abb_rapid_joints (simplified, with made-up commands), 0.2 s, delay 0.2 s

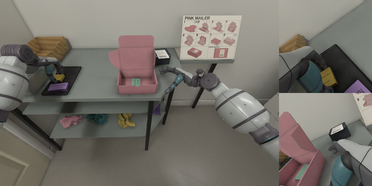R joints 61 42 -33 92 91 -39 28, 810 -140 34, -3 89 -46, 100 4 1, 119, tips 21 -33 140, 30 149 141, 5 150 142. L joints 67 40 -10 79 42 -75 0, 867 516 24, 1 0 -100, -100 1 -1, 53, tips 21 -16 153, 30 -90 155, 6 -90 155. Torso joints 395. Base. Head 0 46. Camera 229 0 527, 70 0 -72, 0 -100 0
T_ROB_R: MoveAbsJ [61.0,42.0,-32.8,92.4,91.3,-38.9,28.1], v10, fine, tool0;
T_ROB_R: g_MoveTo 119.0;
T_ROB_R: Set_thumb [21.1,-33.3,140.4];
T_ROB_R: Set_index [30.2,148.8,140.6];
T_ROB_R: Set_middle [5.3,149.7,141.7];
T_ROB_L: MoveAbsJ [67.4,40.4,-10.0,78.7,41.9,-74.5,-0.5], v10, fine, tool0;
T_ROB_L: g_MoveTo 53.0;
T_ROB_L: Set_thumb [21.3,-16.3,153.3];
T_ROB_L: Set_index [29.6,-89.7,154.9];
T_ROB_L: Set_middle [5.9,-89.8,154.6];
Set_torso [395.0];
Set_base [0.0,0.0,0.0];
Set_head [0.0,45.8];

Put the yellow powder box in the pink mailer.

T_ROB_R: MoveAbsJ [61.0,42.1,-32.8,92.5,91.3,-38.9,28.1], v10, fine, tool0;
T_ROB_R: Set_thumb [21.6,-33.5,140.7];
T_ROB_R: Set_index [30.2,148.0,141.2];
T_ROB_R: Set_middle [5.4,149.7,141.6];
T_ROB_L: MoveAbsJ [67.9,40.8,-10.0,79.6,43.4,-75.6,-1.9], v60, fine, tool0;
T_ROB_L: g_MoveTo 37.7;
T_ROB_L: Set_thumb [22.2,-30.8,152.2];
T_ROB_L: Set_index [29.5,-80.8,152.9];
T_ROB_L: Set_middle [5.9,-84.9,153.6];
Set_base [0.0,0.1,0.0];
Set_head [0.1,45.7];
